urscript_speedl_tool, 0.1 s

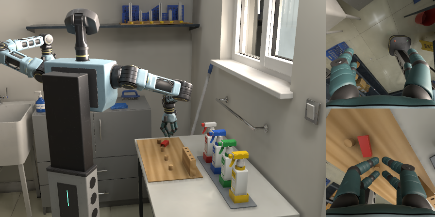R 33 736 1972, -1 100 -2, 86 0 -50, 5, tips 18 -11 131, 19 11 131, -19 11 131, -19 -10 131. L -688 404 2081, 0 100 0, 95 0 -31, 112, tips 19 66 131, 19 -66 131, -19 -66 131, -19 66 131. Base. Camera 840, 0 28 96, 100 0 0

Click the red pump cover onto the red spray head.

speedl(in_tool([0.080, -0.112, 0.081, 0.04, 0.06, -0.20]), a=5) # right
rq_move(244) # right
set_thumb([0.000, 0.000, 0.000]) # right
set_index([0.000, 0.000, 0.000]) # right
set_middle([0.000, 0.000, 0.000]) # right
set_ring([0.000, 0.000, 0.000]) # right
speedl(in_tool([0.002, -0.003, 0.001, 0.00, 0.00, 0.00]), a=5) # left
rq_move(0) # left
set_thumb([0.000, 0.000, 0.000]) # left
set_index([0.000, 0.000, 0.000]) # left
set_middle([0.000, 0.000, 0.000]) # left
set_ring([0.000, 0.000, 0.000]) # left
set_base([0.000, 0.000, 0.00])
